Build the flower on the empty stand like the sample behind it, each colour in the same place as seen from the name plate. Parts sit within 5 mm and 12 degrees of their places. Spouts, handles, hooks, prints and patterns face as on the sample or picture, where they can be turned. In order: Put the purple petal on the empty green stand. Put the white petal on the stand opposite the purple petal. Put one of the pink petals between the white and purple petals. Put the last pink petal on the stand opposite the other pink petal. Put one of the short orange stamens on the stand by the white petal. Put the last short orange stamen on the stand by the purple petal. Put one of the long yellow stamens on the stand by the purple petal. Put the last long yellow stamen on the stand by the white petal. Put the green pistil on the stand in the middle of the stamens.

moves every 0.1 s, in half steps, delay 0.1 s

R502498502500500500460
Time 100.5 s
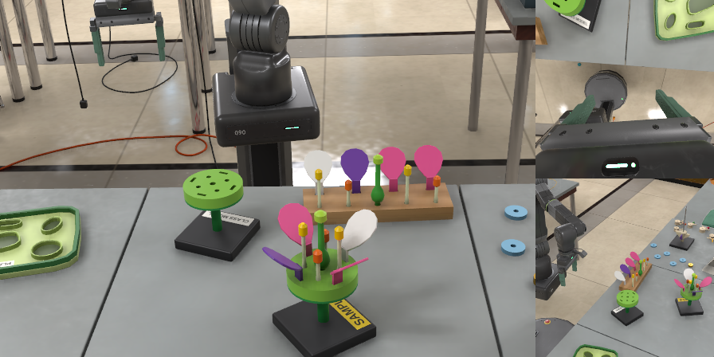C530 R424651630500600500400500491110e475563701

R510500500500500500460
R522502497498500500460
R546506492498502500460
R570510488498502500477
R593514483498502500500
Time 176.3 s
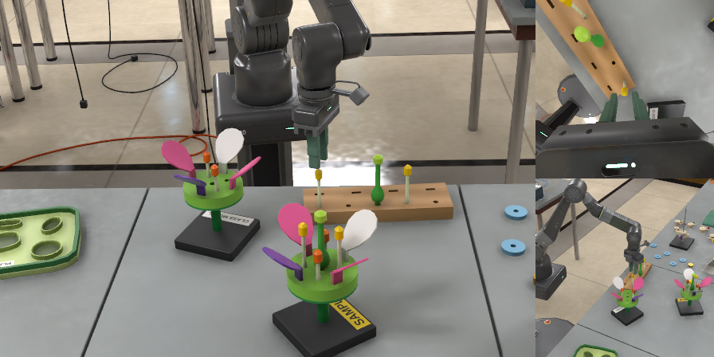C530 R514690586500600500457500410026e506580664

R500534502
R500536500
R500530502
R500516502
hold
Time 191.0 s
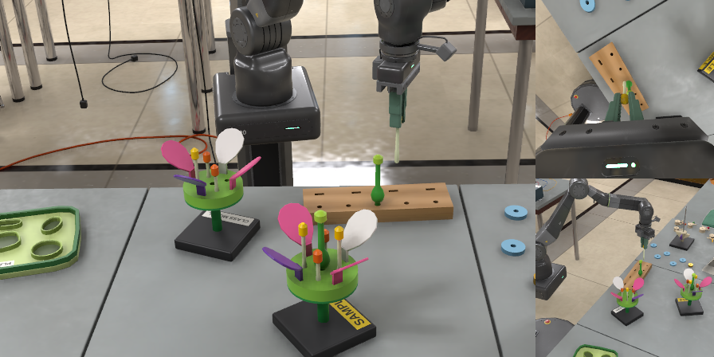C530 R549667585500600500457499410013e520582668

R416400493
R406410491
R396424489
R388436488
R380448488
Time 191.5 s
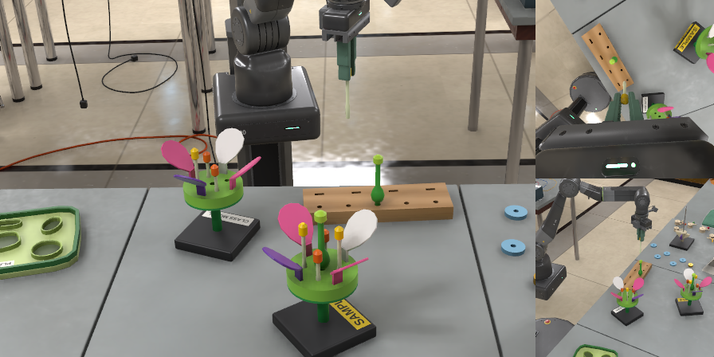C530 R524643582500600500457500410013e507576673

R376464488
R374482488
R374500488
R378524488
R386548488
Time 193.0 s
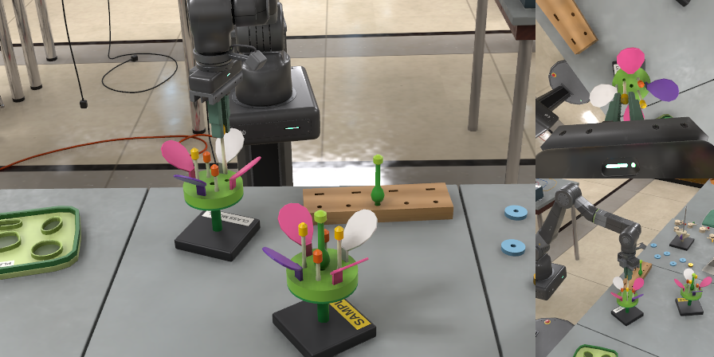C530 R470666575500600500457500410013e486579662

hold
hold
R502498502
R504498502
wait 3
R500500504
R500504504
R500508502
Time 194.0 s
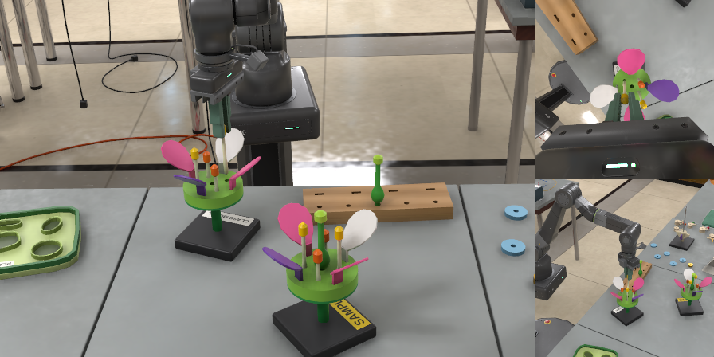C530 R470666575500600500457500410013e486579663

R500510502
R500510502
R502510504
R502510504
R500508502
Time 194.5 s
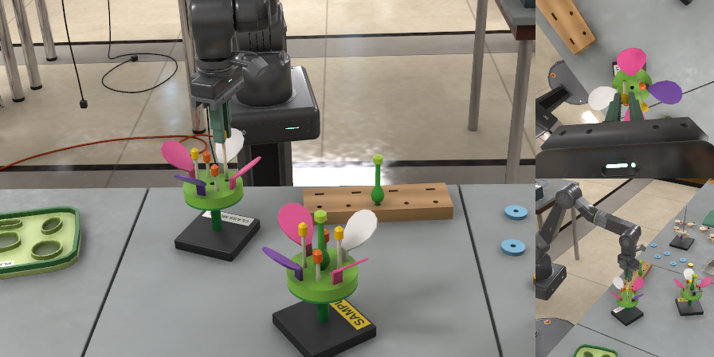C530 R470669576500600500457500410013e486580662

R500508500
R500508502
R500508502
R500508502
R500510502
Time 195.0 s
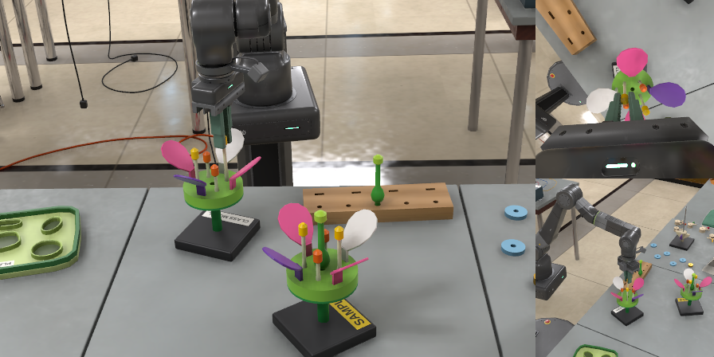C530 R470672576500600500457500410013e486580661

R500510502
R500508502
R500508502
R502508502
R502508502
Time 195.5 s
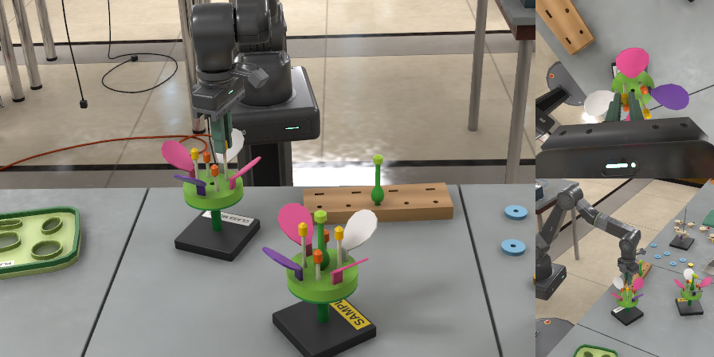C530 R470674575500600500457500410013e486581660

R500506502
R500504502
hold
hold
R500502502
R500500502500500500510
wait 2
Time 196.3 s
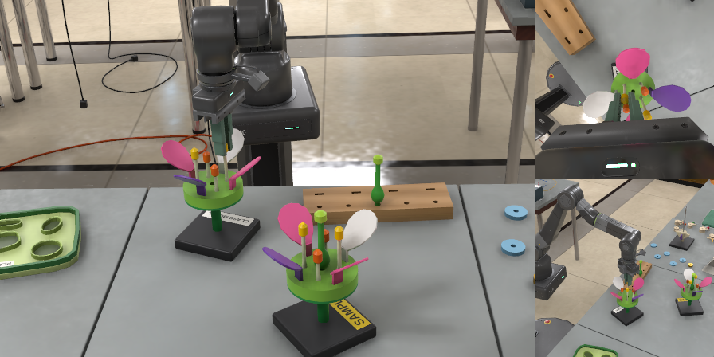C530 R471675575500600500457500410013e486581660

hold
R500496502
R500488502
R500480502
R502470504
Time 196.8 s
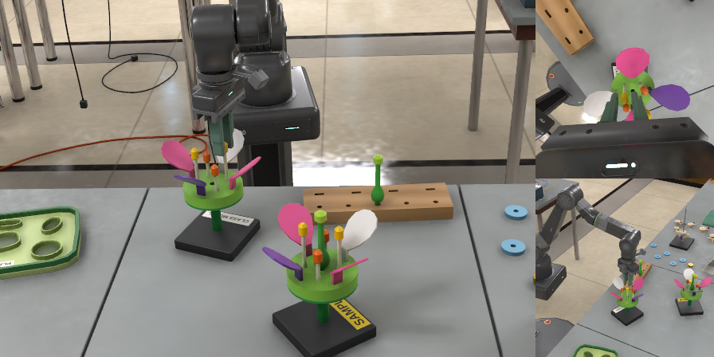C530 R470674575500600500457500410023e486581660

R506462504
R524464505
R546472508498500500508
R576482513
R597490517
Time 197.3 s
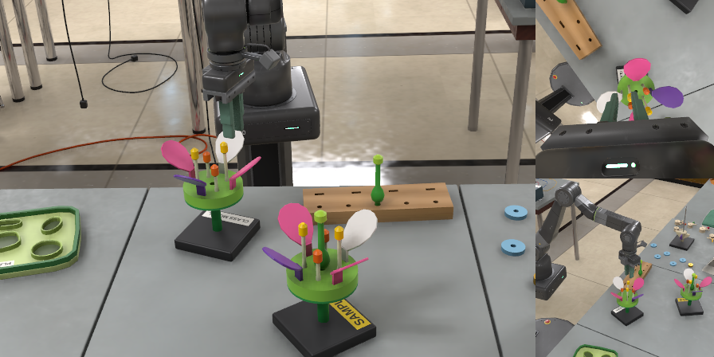C530 R478666577500600499457499410023e488578664

R611498518
R613504518502498500500
R615508518
R613512518
R613516520
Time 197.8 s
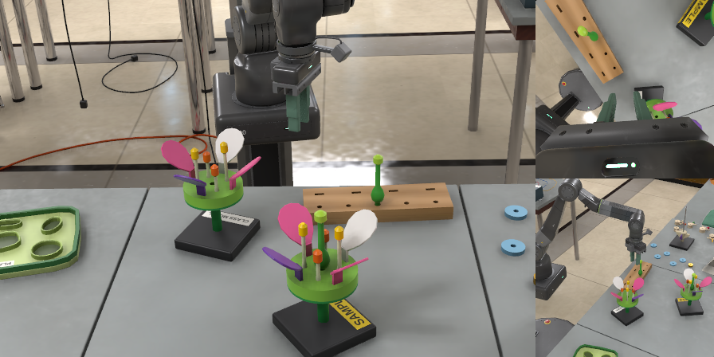C530 R509667581499600500458499409031e500577668

R611522520500500498500
R607528518
R600534515
R576542513
R548544510
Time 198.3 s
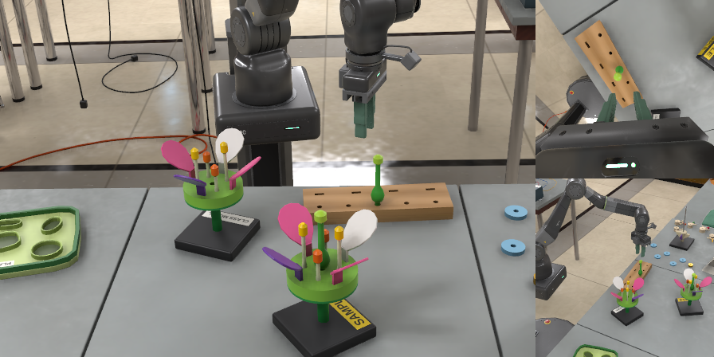C530 R538675586499600500458500409031e513580668

R522536505
R506526502
R498514502
R496506502
hold
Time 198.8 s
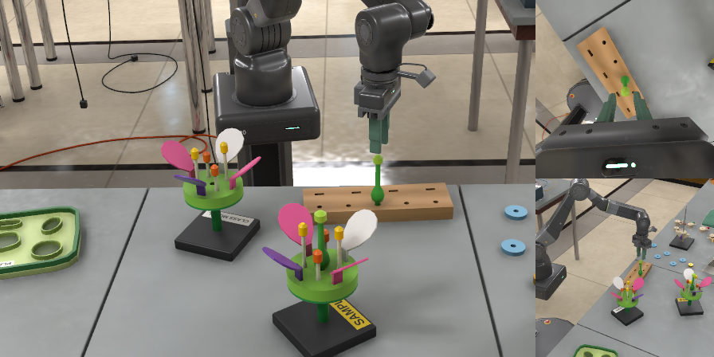C530 R543683586500600500458500409031e518583666

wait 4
R496498502
hold
hold
hold
R498518502
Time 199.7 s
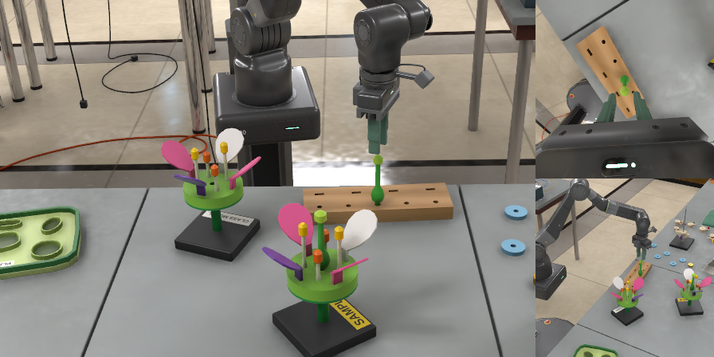C530 R542683586500600500458500409031e517583666

R498536502
R500538500
R500528500
R498514502
hold
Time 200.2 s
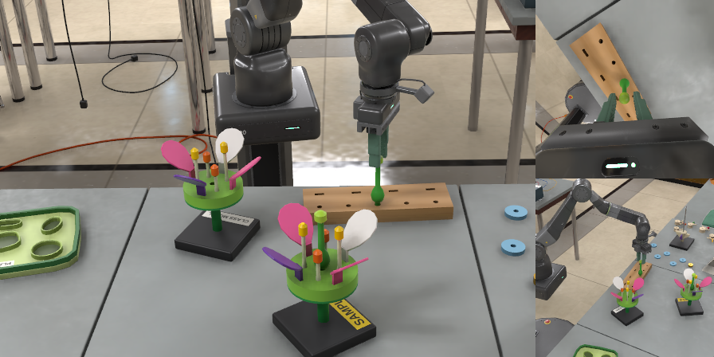C530 R542691586500600500458500409031e519585663

R498498502
R498500502500500500484
hold
hold
hold
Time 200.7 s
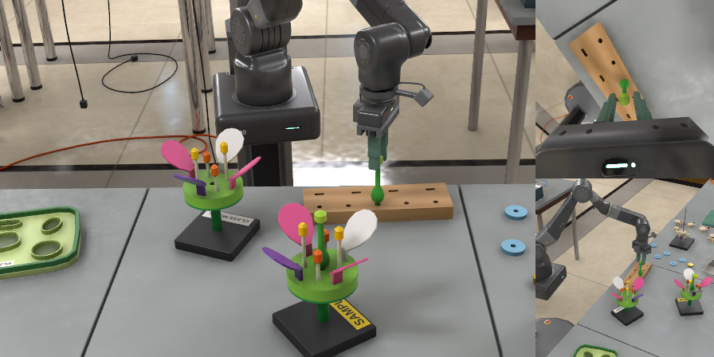C530 R542692586500600500458500409020e519586663

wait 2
R500498502500500500497
R500498502500500500497
R498498502500500500497
R498498502498500500497
R498498502498500500497
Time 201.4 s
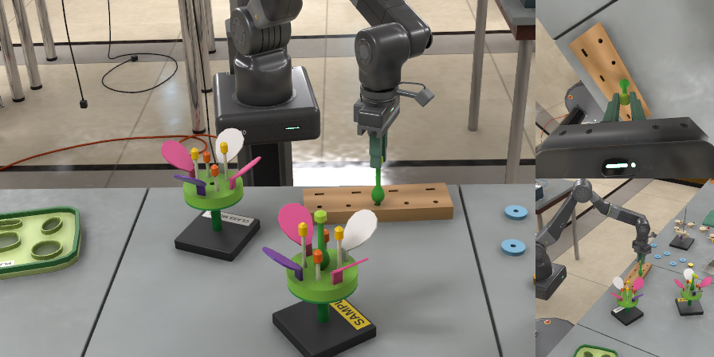C530 R542692586500600500458500409017e519586662

R498498502500500500497
R498494502
R498488502
R498478502
R498468502
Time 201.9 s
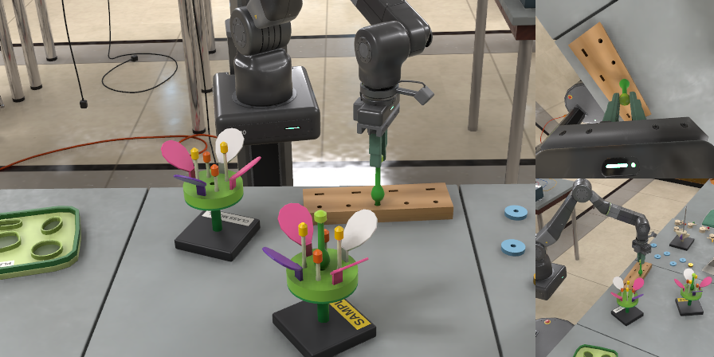C530 R542690586499600500458500409017e519585663

R488452500
R468434497
R446418494
R426408492
R414404489
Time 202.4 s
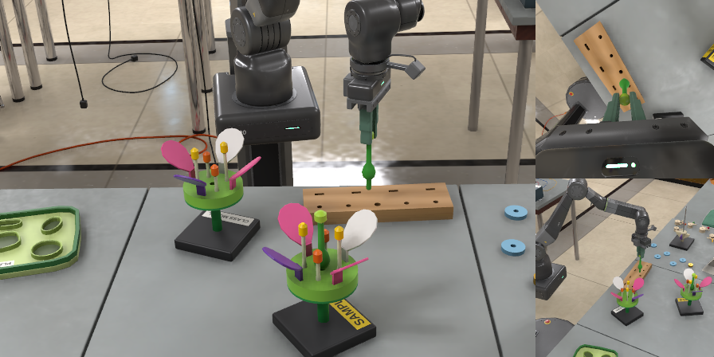C530 R536676585500600500458500409017e514580668

R408408487
R406412487
R404414487
R400418487
R394426485
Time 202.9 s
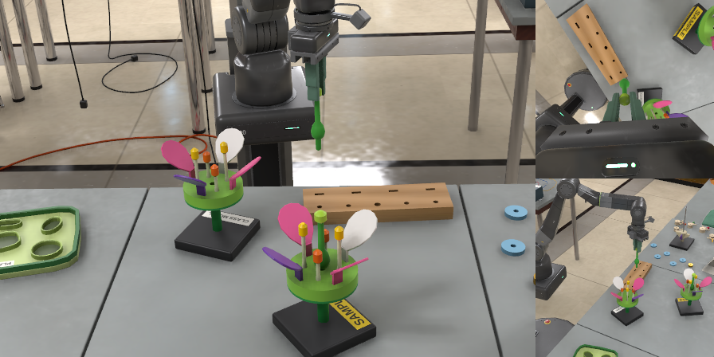C530 R511650581500600500458500409017e501575672

R390434484
R386444484
R386466484
R390498484
R406536487
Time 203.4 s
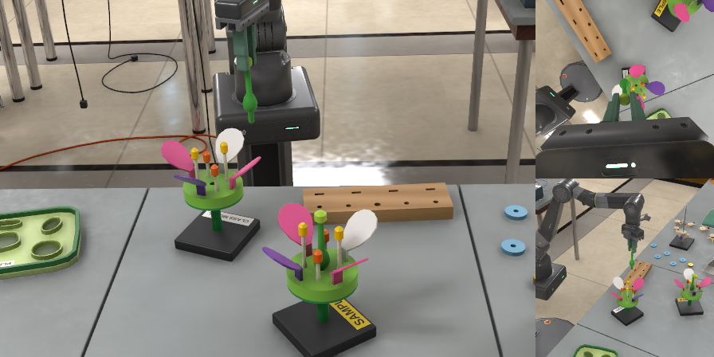C530 R481634576500600500458500409017e490576668

R430574490
R458590497
R482584499498500502500
R494564502
R500542502
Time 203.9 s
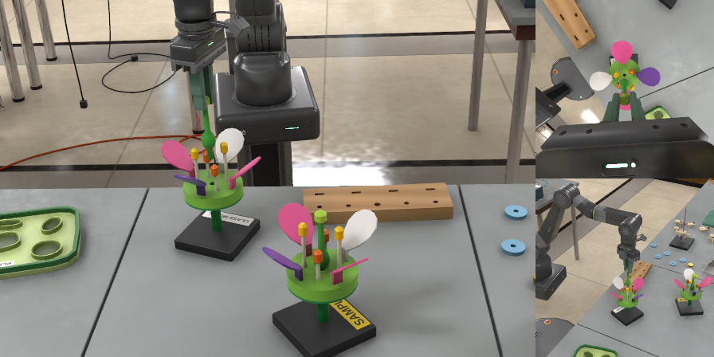C530 R464653573500600500458500409017e484579663

R502522502
R502510502
hold
hold
hold
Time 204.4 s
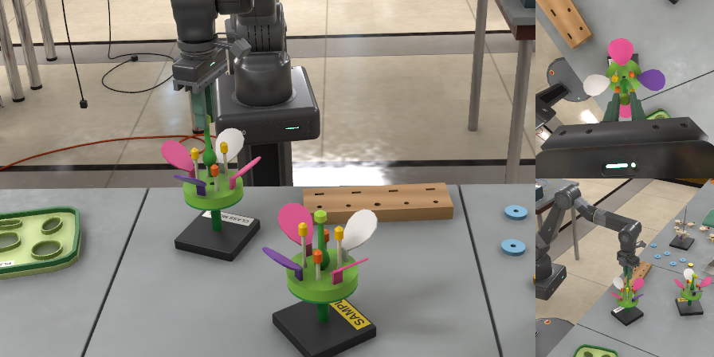C530 R464660573499600499458499409017e484580662

hold
hold
R502498502
R504498502
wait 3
R500500504
R500504504
R500508504
